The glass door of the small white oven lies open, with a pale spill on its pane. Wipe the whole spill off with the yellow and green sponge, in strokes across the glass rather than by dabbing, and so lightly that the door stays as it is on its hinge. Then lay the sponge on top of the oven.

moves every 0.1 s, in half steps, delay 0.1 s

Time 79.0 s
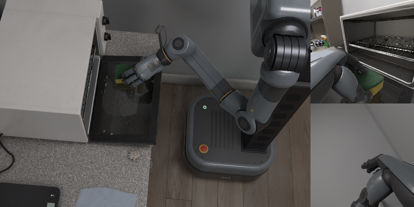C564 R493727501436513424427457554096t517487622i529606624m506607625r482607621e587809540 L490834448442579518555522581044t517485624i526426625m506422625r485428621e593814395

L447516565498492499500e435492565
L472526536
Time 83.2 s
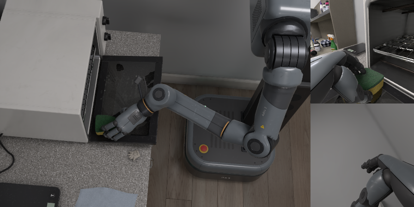C564 R493728501436513424427457554096t517487622i529606624m506607625r482607621e587809540 L476840397441579514550522584044t517485624i526426625m506422625r485429621e597803369

L530498496
L532498498
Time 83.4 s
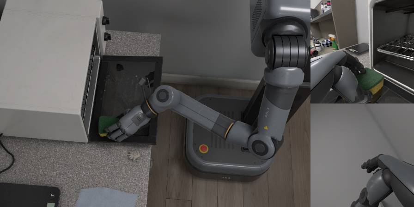C564 R493728501436513424427457554096t517487622i529606624m506607625r482607621e587809540 L480840396441579514550522584044t517484624i526426625m506422625r485428621e600803368

L532498498t500495499
L532498498e524492488
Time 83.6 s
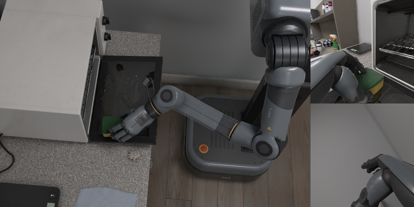C564 R493728501436513424427457554096t517487622i529606624m506607625r482607621e587809540 L483840396441579514550522584044t517484624i526426625m506422625r485428621e603802367

L531494500e522490487
L525486500t500493500
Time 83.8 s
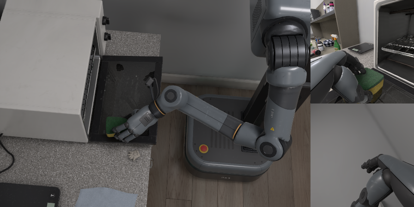C564 R493728501436513424427457554096t517487622i529606624m506607625r482607621e587809540 L486839395441579514549522584045t517485624i526426625m506422625r485428621e606801366

L515472506t500490499i500503500m500505499
L502452523t500489499
